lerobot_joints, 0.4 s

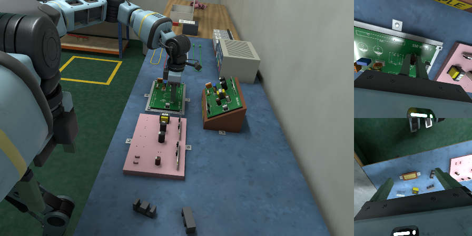R joints 125 47 -69 137 -67 103 -86, 317 -181 221, 0 0 -100, 0 100 0, 110. L joints 125 67 -111 100 -90 75 32, 489 417 26, 0 0 -100, -1 -100 0, 15. Torso joints 393. Base. Camera 499 -446 545, 2 81 -59, 99 5 9
{"right_j1.pos": 125.3, "right_j2.pos": 47.4, "right_j3.pos": -69.3, "right_j4.pos": 137.4, "right_j5.pos": -66.9, "right_j6.pos": 103.5, "right_j7.pos": -86.3, "right_grip.pos": 100, "left_j1.pos": 124.9, "left_j2.pos": 67.4, "left_j3.pos": -110.9, "left_j4.pos": 99.8, "left_j5.pos": -89.7, "left_j6.pos": 75.3, "left_j7.pos": 31.5, "left_grip.pos": 13, "t1.pos": 392.7, "forward.pos": 0.0, "left.pos": 0.0, "turn_left.pos": 0.0}

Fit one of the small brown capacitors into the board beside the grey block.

{"right_j1.pos": 125.3, "right_j2.pos": 47.4, "right_j3.pos": -69.3, "right_j4.pos": 137.4, "right_j5.pos": -66.9, "right_j6.pos": 103.5, "right_j7.pos": -86.3, "right_grip.pos": 100, "left_j1.pos": 124.6, "left_j2.pos": 67.3, "left_j3.pos": -110.9, "left_j4.pos": 99.7, "left_j5.pos": -89.8, "left_j6.pos": 75.0, "left_j7.pos": 31.5, "left_grip.pos": 9, "t1.pos": 392.7, "forward.pos": -0.1, "left.pos": 0.2, "turn_left.pos": 0.0}
